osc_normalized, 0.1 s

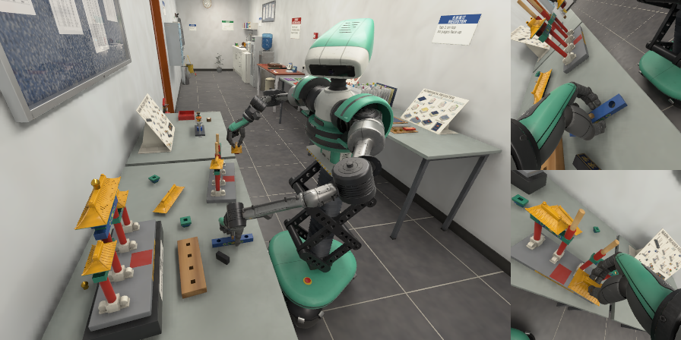R 419 -183 180, 0 0 -100, 99 -11 0, 7, tips 15 36 124, 24 58 125, 6 58 125, -10 42 56, -22 42 51. L 493 272 17, 0 0 -100, -1 100 0, 32, tips 15 -25 124, 24 -73 125, 6 -71 125, -10 -40 65, -21 -39 59. Base. Camera 584 909 672, -21 -84 -50, -98 22 3

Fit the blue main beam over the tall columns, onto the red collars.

[0.000, 0.000, 0.000, 0.000, 0.000, 0.000, 1.00, 0.000, 0.000, 0.000, 0.000, 0.000, 0.000, 0.000, 0.000, 0.000, 0.000, 0.000, 0.000, 0.000, 0.000, 0.000, 0.000, 0.000, 0.000, 0.000, 0.000, 0.000, 0.49, -0.003, -0.033, 0.003, 0.000, 0.028, 0.000, 0.000, 0.032, -0.002, 0.000, 0.000, 0.000, 0.000, 0.000, 0.000, 0.000, 0.000, 0.000]
